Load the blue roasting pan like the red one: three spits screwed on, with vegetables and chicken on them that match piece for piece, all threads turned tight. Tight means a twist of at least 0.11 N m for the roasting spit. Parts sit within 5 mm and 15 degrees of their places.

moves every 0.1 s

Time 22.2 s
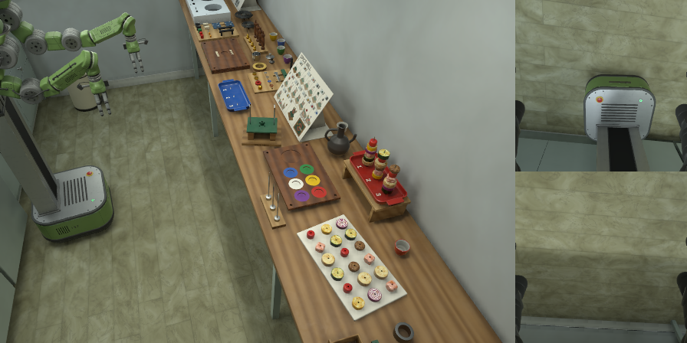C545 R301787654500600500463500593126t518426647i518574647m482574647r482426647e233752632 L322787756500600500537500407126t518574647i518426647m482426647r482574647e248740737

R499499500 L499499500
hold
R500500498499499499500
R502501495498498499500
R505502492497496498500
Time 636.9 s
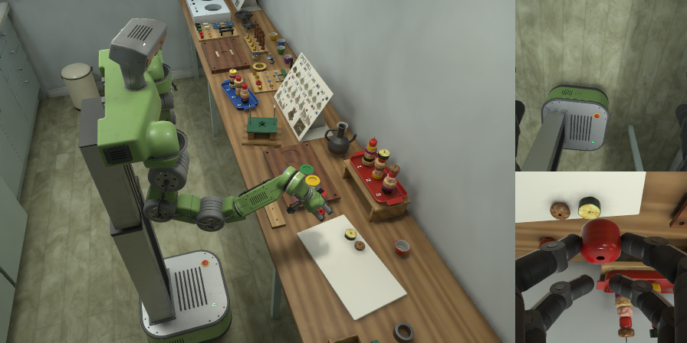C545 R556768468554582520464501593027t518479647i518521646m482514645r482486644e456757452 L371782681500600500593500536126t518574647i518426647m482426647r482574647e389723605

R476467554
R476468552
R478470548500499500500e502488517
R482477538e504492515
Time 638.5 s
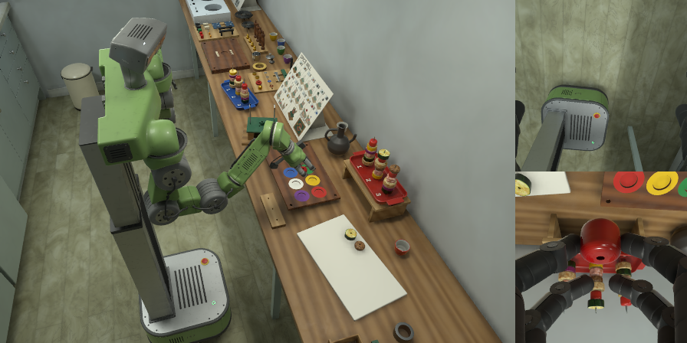C545 R542750501553582521462500593027t518479647i518521646m482514645r482486644e456750465 L370781684500600500593500536126t518574647i518426647m482426647r482574647e388723608

B500521501
B500525501
B500529501
B499533500
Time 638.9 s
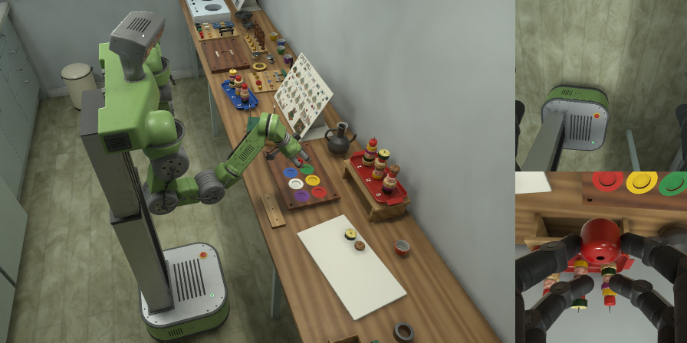C545 R539750511553582521462500593027t518479647i518521646m482514645r482486644e453750476 L367782694500600500593500536126t518574647i518426647m482426647r482574647e385723619

Rt500506498i500493499 B499536501
B500539501
B500542501
B500546501
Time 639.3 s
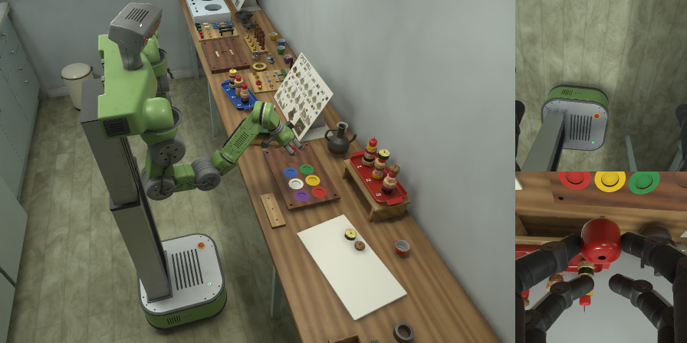C545 R534750530553582522462500592027t518479646i518522647m482514645r482486644e449750492 L361782712500600500593500536126t518574647i518426647m482426647r482574647e380723635

B500549501
B500551501
B499553501
B499555501
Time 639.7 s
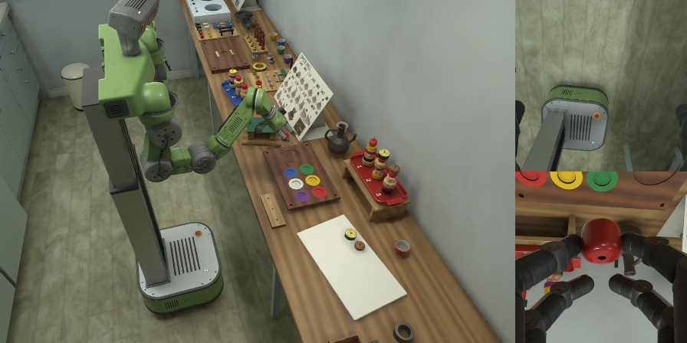C545 R528750553553582522462500592027t518479646i518522647m482514645r482486644e443750513 L354782734500600500593500537126t518574647i518426647m482426647r482574647e374723656

B499557501
B500559502
B500560502
Ri500491497 B500561501
